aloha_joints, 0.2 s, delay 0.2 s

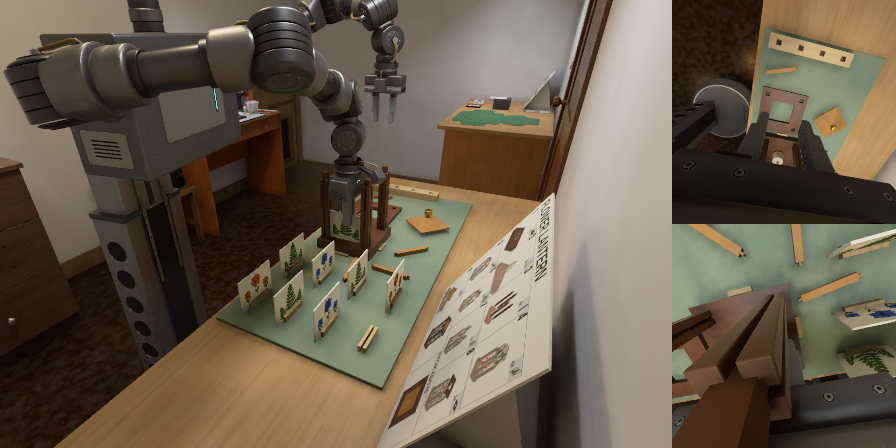R joints 101 -13 -118 84 -61 14 18, 478 64 900, 0 0 -100, -18 -98 0, 2. L joints 131 47 -128 107 -78 24 43, 490 390 1086, 0 0 -100, 98 -18 0, 38. Torso joints 745. Base. Camera 704 -717 1312, -28 84 -46, 95 31 -1
[2.294, 0.826, -2.225, 1.862, -1.355, 0.421, 0.745, 0.34, 1.764, -0.228, -2.055, 1.458, -1.063, 0.240, 0.312, 0.02, 0.745, 0.000, 0.000, 0.000]

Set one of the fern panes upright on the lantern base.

[2.294, 0.825, -2.226, 1.860, -1.355, 0.422, 0.744, 0.34, 1.750, -0.228, -2.062, 1.456, -1.057, 0.226, 0.310, 0.00, 0.745, 0.000, 0.000, 0.000]
